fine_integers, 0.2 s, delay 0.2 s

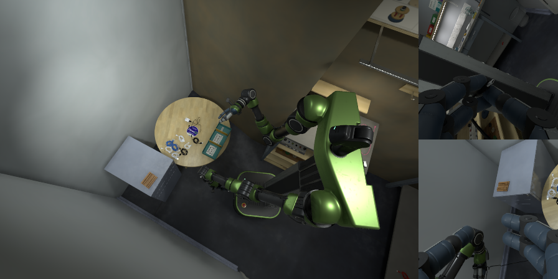R 495 -298 795, 69 46 -55, -1 -76 -66, 30, tips 0 -24 145, 12 23 146, -12 23 146. L 386 89 460, -94 26 -24, 32 33 -89, 0, tips 0 3 144, 12 -10 147, -12 -1 146. Base. Camera 523 303 1984, 3 -36 -93, -99 -10 1
49483,-29836,79550,-22832,3597,-9164,3018,0,-2404,14514,1151,2328,14632,-1151,2320,14619,38645,8926,45987,-12184,-13977,6226,0,0,265,14439,1152,-1034,14746,-1152,-80,14557,0,0,0

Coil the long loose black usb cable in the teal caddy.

49455,-29799,79569,-22836,3598,-9162,3021,0,-2440,14541,1152,2337,14626,-1151,2330,14614,39455,5125,47662,-7233,-17340,16247,0,0,-909,13832,1151,323,14145,-1152,731,14143,-10,7,2
